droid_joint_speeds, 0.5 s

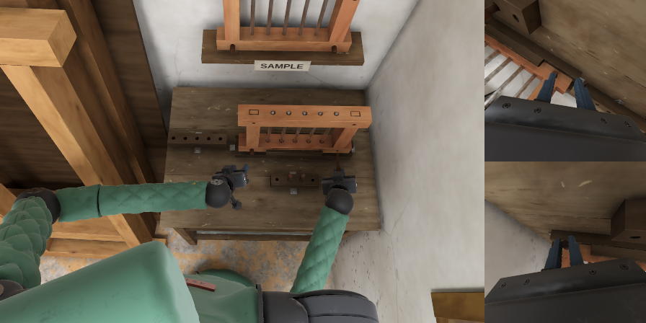R joints -16 -4 23 110 9 -45 147, 564 -468 56, 71 -23 -67, 0 95 -32, 14. L joints 34 26 -88 107 -9 -62 -76, 564 -106 84, 65 -33 -69, 4 92 -40, 36. Torso joints 945. Base. Camera 141 -118 1271, 35 0 -94, 2 -100 0

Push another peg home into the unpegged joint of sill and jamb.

[0.01, 0.01, -0.01, -0.02, 0.03, 0.03, -0.01, 1.00, 0.00, 0.00, 0.00, 0.00, 0.00, 0.00, 0.00, 0.67, 0.000, 0.000, 0.000, 0.000]
